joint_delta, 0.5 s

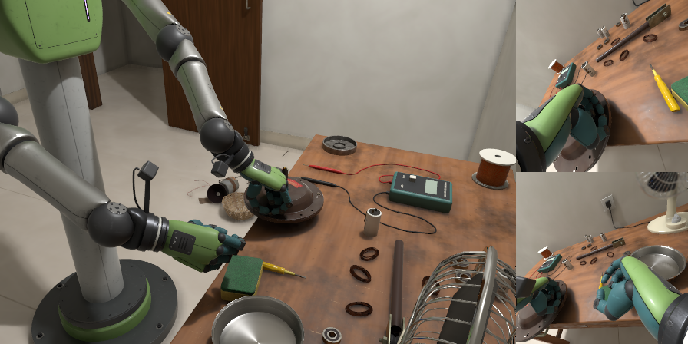R joints 45 17 -32 34 110 -40 -20, 731 -153 821, 8 86 -50, 100 -7 3, 5, tips 18 33 107, 18 61 108, 6 44 74, -10 40 66, -22 39 59. L joints 60 -11 -77 23 15 -58 85, 719 17 764, 8 4 -100, -88 -47 -9, 0, tips 18 -35 106, 19 -54 108, 6 -44 71, -10 -40 63, -22 -39 57. Camera 1103 -649 1318, -47 73 -50, 84 54 1

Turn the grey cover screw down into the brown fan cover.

R500499500499500500499501t500499500i500500500m500500500r500500500l500500500 L493653460692638684182501t501492496i502508495m500500496r500498496l501499497
